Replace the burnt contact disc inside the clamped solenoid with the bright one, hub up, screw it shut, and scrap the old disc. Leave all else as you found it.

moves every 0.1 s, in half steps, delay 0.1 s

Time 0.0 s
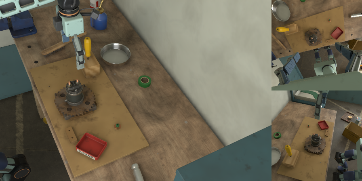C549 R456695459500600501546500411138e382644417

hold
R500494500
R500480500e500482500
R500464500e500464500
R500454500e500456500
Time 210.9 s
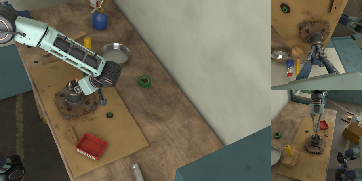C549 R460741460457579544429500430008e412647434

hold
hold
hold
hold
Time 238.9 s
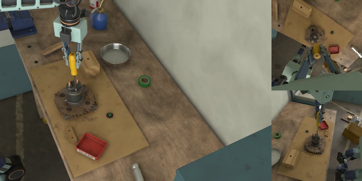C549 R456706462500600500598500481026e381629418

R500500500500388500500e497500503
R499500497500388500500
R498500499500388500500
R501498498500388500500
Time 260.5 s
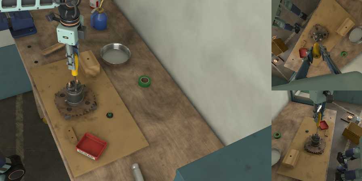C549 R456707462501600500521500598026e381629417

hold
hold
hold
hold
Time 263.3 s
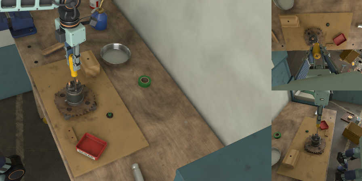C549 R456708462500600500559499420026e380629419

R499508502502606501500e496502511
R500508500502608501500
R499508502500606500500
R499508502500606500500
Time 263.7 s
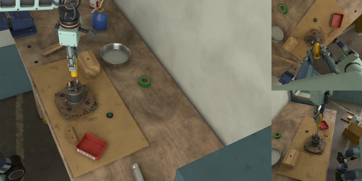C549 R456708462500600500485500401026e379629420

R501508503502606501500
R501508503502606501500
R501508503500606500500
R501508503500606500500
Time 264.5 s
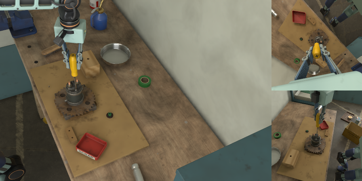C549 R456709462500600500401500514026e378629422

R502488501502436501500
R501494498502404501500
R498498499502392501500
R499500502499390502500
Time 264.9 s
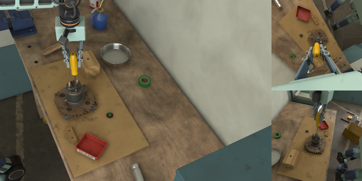C549 R456707462500600501403500477026e379629421

R500500500499390502500
R500502500500388500500
R498500499500388500500
R498500499500390500500
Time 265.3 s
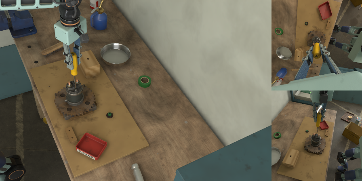C549 R456707462500600500452500412026e379629420

R500500500501388503500
R501500498501388503500
R500500500500388500500
R500500500500388500500
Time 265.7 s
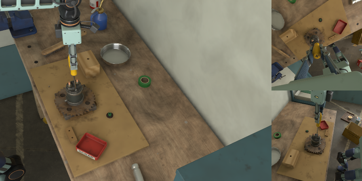C549 R456707462499600500533501406026e380629419

R500500500500390500500
R501500498500390500500
R501498498500390500500
R500498500499388502500
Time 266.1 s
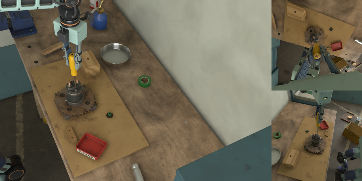C549 R456707462500600500592500461026e380629418

R500500500499390502500
R500502500502388501500e499500504
R500500500502388501500
R499498502500388500500
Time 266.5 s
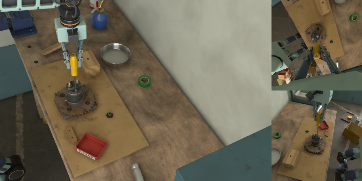C549 R456707462500600500591500542026e381629418

R503498499500388500500
R503500499502396501500
R500500500500434500500
R499500502500476500500
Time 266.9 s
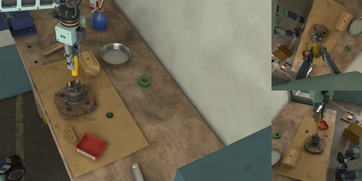C549 R456707462500600500532500595026e381629418

hold
hold
hold
hold
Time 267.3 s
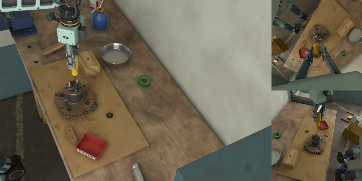C549 R456707462500600500521500598026e381629418

hold
hold
hold
hold
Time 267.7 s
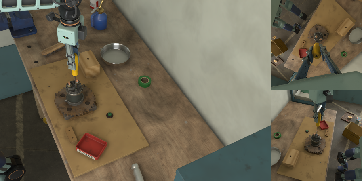C549 R456707462500600500521500598026e381629418

hold
hold
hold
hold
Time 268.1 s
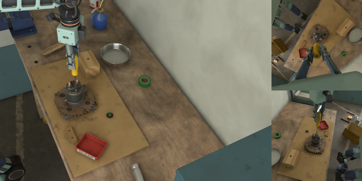C549 R456707462500600500521500598026e381629418

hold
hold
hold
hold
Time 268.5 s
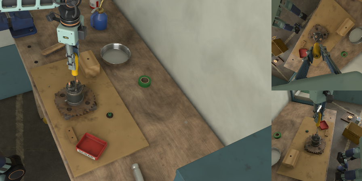C549 R456707462500600500521500598026e381629418

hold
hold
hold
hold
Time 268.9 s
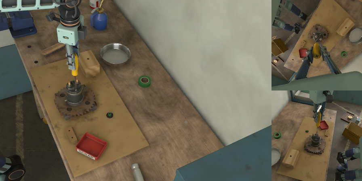C549 R456707462500600500521500598026e381629418

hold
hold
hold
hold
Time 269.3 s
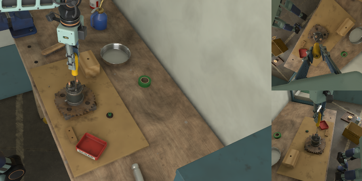C549 R456707462500600500521500598026e381629418

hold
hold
R500496500
R500478500
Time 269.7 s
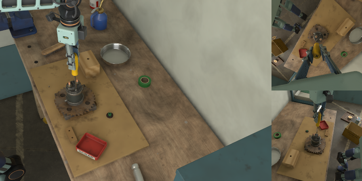C549 R456707462500600500521500598026e381629418

R499460502
R502458512500506500500
R503466529500514500500
R506482561498526499500
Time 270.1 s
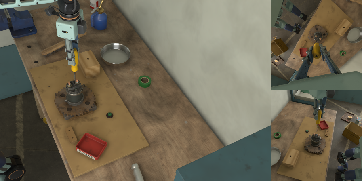C549 R456700463500600500523500597026e381629418

R508498587498534499500
R511510601500538500500
R513516608501542498500
R513520608501542498500
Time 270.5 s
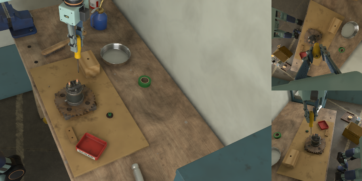C549 R458699480500600499545501589026e388633428

R512522606501542498500
R513528604501542498500
R510532601501542498500
R509540592501540498500
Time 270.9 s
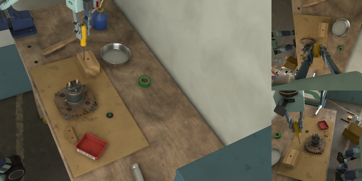C549 R460704503500600498571501570026e397644444

R508546576501534498500
R507542548503526499500
R504532523503518499500
R502516505
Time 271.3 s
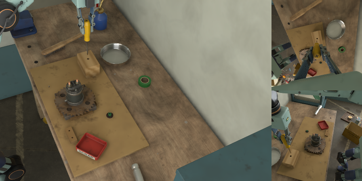C549 R462713520500600498587501550026e403656457

hold
R500500500
hold
R498502499
R498512499
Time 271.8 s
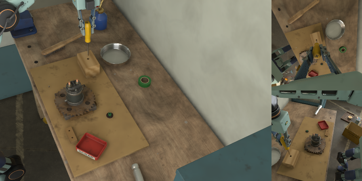C549 R462715521501600499588500547026e403656457

R496524499
R498532499e488496504
R498536499
R499542502
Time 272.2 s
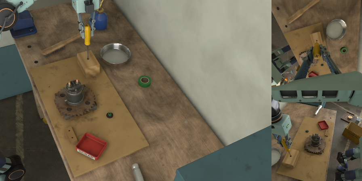C549 R462720520500600499588500547026e402655458

R501550498
R501552498
R500548500
R499536502
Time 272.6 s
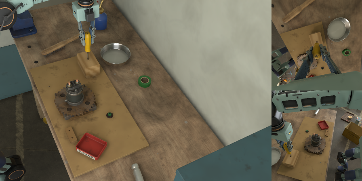C549 R462730520500600499588500547026e401655458

R500522500
R500508500
R500502500
R500500500
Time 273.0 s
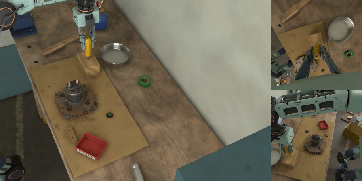C549 R462736521500600499588500547026e401656459

hold
hold
hold
hold
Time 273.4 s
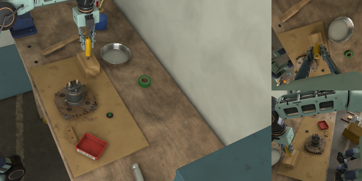C549 R462736521501600499588500547026e401656459

hold
R500500500500500500530
hold
hold
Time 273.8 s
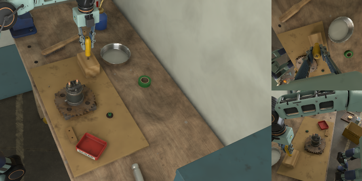C549 R462736521500600499588500547028e401656459

hold
hold
hold
hold
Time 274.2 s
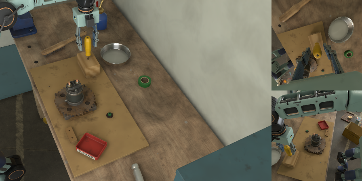C549 R462736521500600499588500547056e401656459

hold
hold
hold
hold
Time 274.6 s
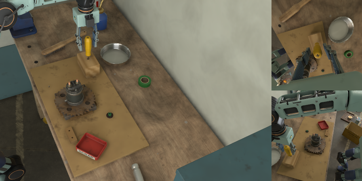C549 R462736521500600499588500547056e401656459

hold
R500480500
R500458500
R500440500
